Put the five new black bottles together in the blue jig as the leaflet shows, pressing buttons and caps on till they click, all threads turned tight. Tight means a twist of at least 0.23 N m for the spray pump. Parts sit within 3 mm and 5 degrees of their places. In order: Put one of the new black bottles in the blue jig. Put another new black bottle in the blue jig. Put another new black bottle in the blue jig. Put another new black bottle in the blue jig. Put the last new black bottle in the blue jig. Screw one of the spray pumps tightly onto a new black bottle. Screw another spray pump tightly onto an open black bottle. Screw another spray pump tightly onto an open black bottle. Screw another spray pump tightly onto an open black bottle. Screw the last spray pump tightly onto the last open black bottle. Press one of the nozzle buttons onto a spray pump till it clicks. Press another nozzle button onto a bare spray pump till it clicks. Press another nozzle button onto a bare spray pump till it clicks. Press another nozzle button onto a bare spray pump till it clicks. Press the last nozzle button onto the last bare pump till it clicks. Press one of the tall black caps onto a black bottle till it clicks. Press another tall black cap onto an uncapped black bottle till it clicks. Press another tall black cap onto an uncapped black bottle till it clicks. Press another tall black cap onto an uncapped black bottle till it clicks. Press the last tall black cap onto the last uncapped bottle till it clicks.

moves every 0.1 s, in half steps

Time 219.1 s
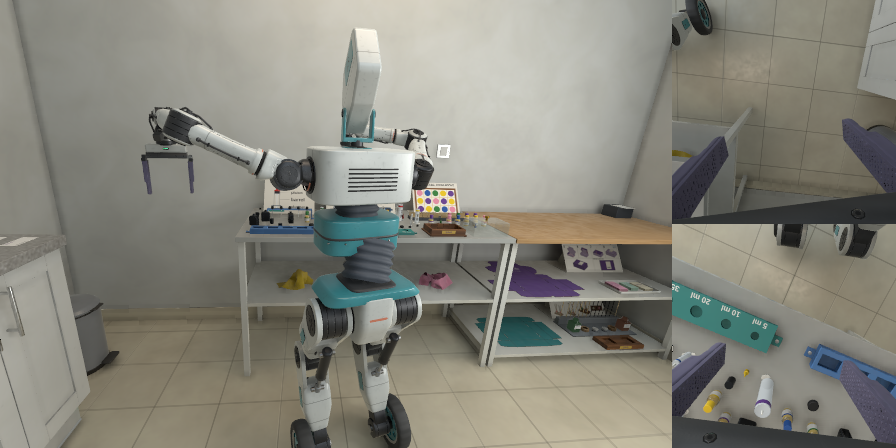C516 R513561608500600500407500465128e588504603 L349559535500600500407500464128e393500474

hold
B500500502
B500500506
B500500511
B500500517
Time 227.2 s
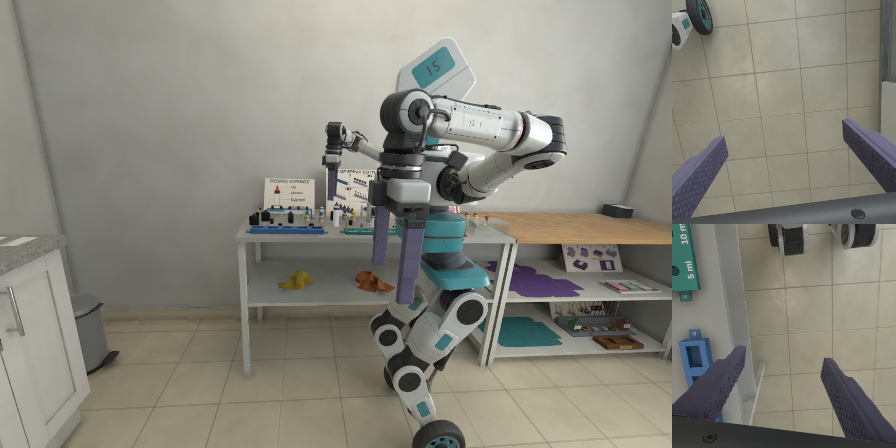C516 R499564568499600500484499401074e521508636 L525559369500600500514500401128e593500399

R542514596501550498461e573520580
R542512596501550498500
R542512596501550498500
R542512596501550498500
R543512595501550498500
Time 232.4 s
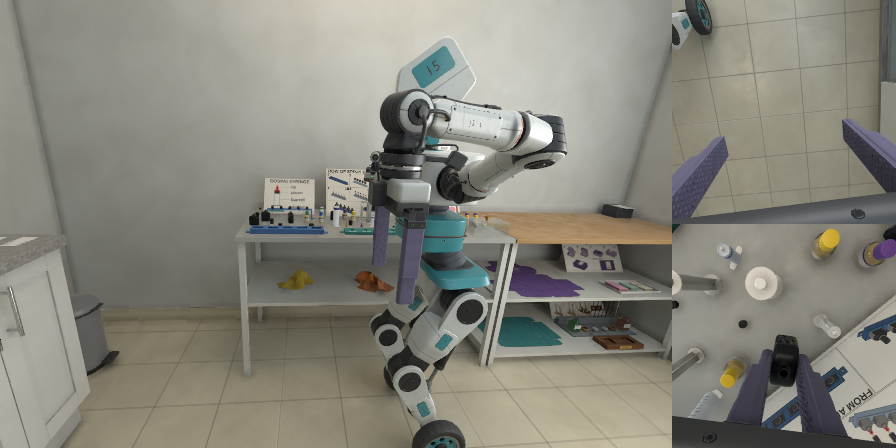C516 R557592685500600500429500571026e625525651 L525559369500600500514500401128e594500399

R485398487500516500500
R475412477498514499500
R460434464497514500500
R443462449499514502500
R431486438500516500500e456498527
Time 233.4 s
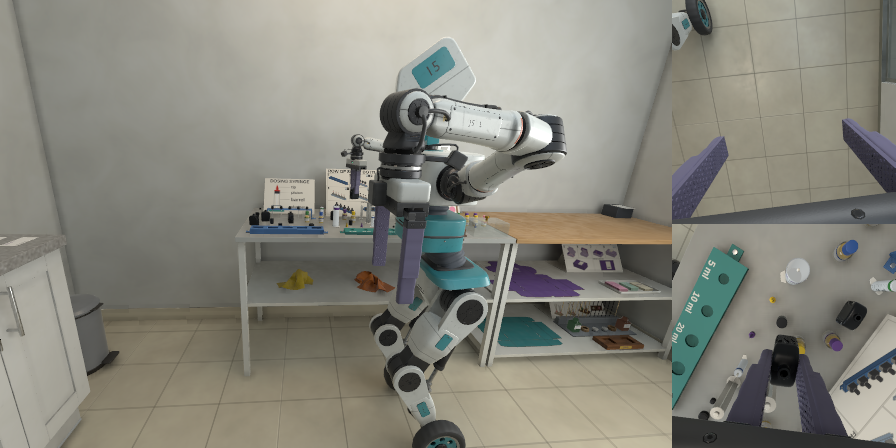C516 R525574654500600501453500588026e601519662 L525559369500600500514500401128e593500399

R423500430498518499500
R421500428499518502500
R421500428499516502500
R424500428499516502500
R424500428499516502500
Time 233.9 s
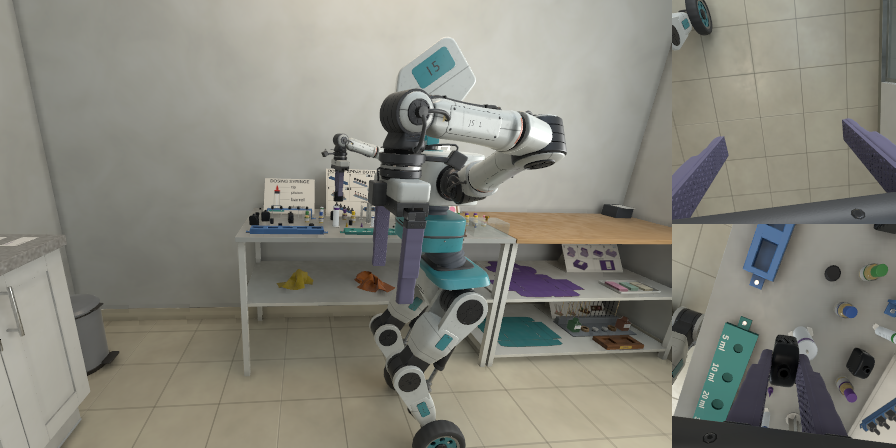C516 R504574634500600500468500595026e572526666 L525559369500600500514500401128e593500399

R423500430500516500500
R421500428502516501500
R426508432502516501500e397532465
R436522439499516502500e418522463
R449546454499514502500
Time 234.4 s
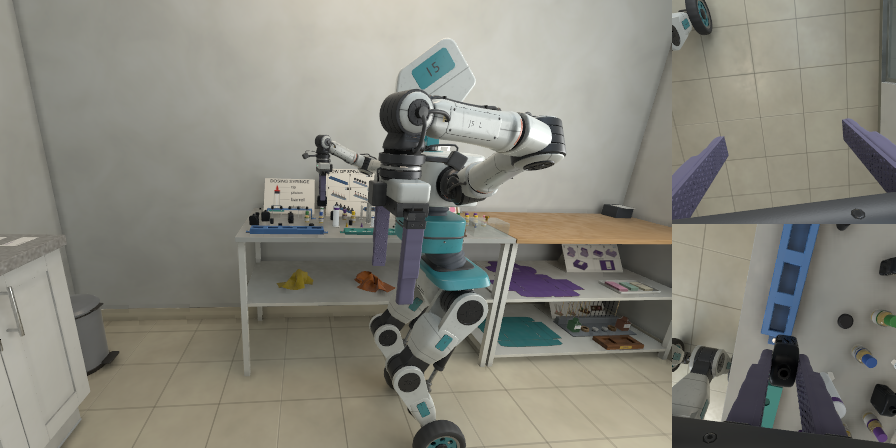C516 R485577616501600500483500598026e542537658 L525559369500600500514500401128e593500399

R467578471499514502500
R483582486500510503500
R495566494500504503500
R498540499
hold
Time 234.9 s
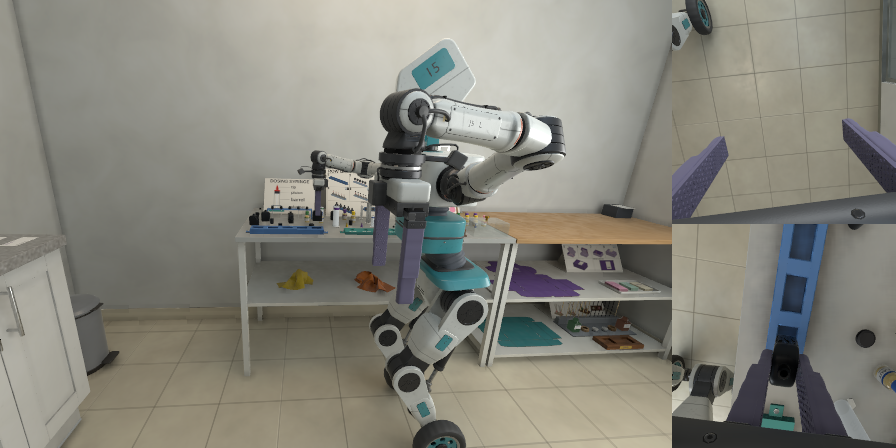C516 R481594613500600500489500599026e540542656 L525559369500600500514500401128e593500399

R502502501
hold
hold
R499512502500502500500
R495530504500504500500
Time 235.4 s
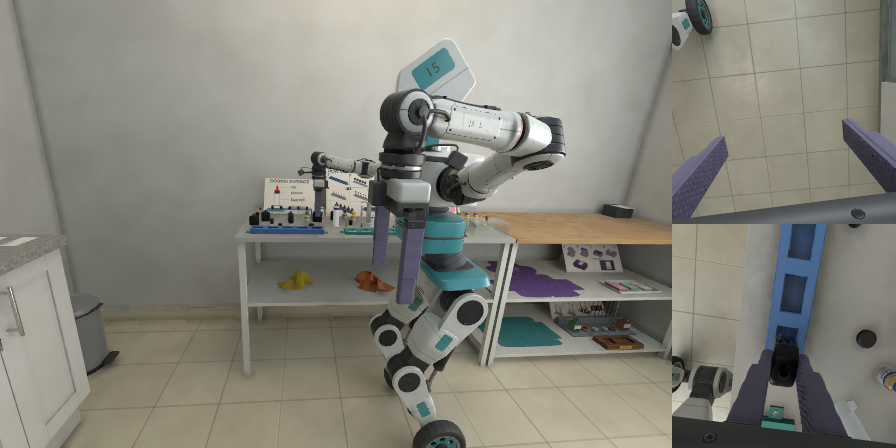C516 R481596613500600500490500599026e541542656 L525559369500600500514500401128e593500399

R493538503500504500500
R496536499500504500500
R498532499500504500500
R500526500
R502524501
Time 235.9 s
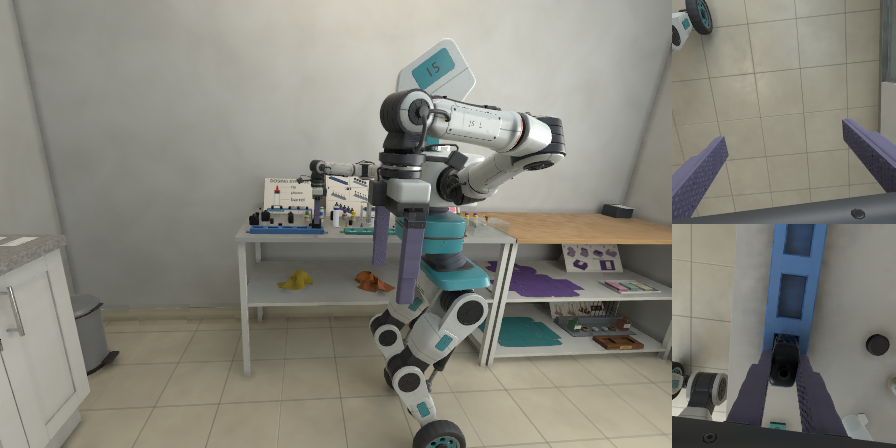C516 R480605613500600500493500600026e541545656 L525559369500600500514500401128e593500399

R499522502
R500516500
hold
hold
R500502500500500500516
hold
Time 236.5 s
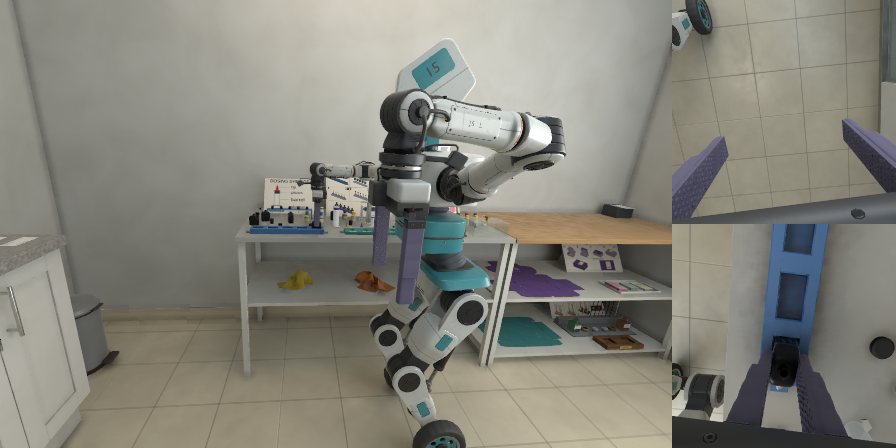C516 R480608613500600500493500600026e542545656 L525559369500600500514500401128e593500399

hold
hold
R500494500
R500468500
R500438503
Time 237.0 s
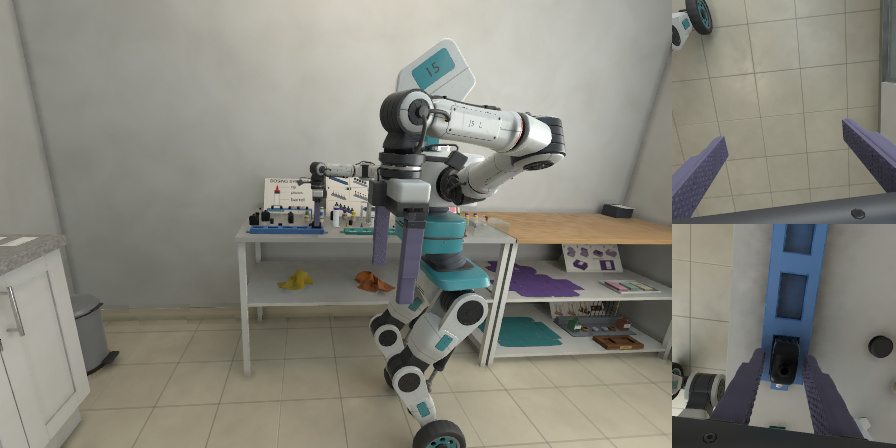C516 R481607613500600500493500600042e542545656 L525559369500600500514500401128e593500399

R506418519
R514414539500498500503
R524430566
R533452588500498497500
R538470598
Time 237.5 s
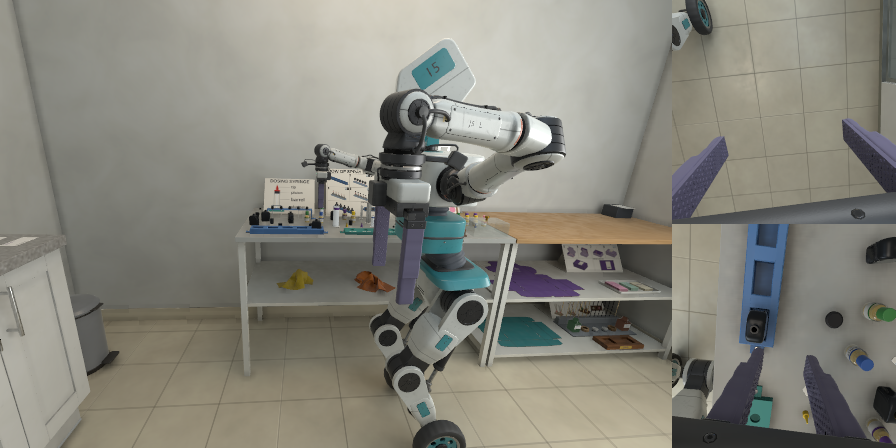C516 R485586627500600500491500600045e550537661 L525559369500600500514500401128e593500399

R537484600500498500500
R537494603500498500500
R539500604501498498500
R539504604501498498500
R537510600500496500500
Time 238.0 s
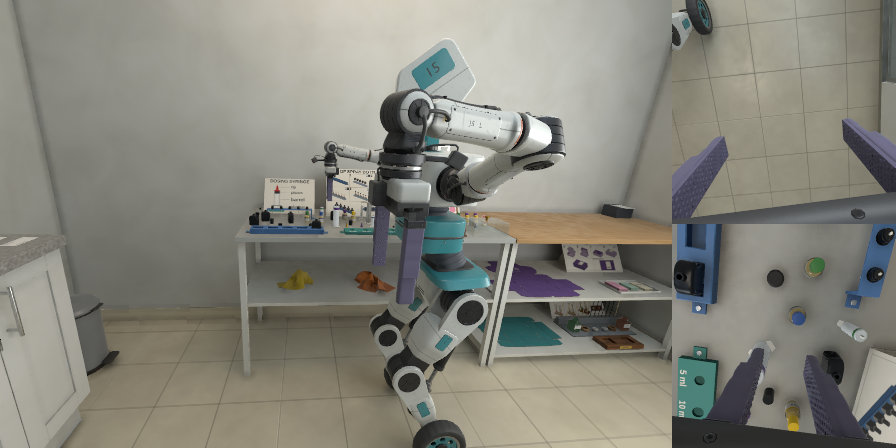C516 R495584656501600499489501599045e569528666 L525559369500600500514500401128e593500399

R535522599
R532532589502498501500
R523538561
R513538534
R505524513
